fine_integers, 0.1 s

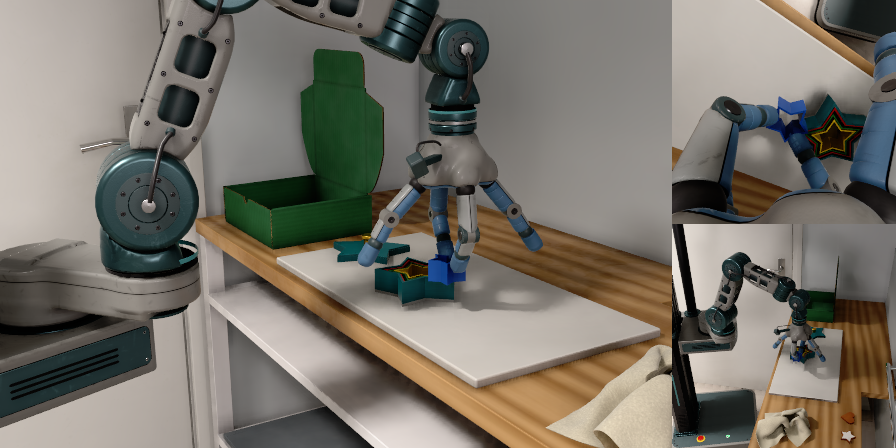R 443 -347 90, 0 -1 -100, 54 84 0, 22, tips 0 -21 157, 113 0 146, 0 20 157, -112 0 148. Base. Camera -392 -979 410, 68 69 -26, 70 -71 -3
44350,-34725,8990,8821,30088,-85,2201,0,-2119,15693,11340,0,14609,0,1983,15723,-11220,0,14783,0,0,0

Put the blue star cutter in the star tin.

46025,-31014,9180,10899,29403,-90,723,0,-1406,15381,10640,0,15009,0,802,15140,-10520,0,15283,3,0,1
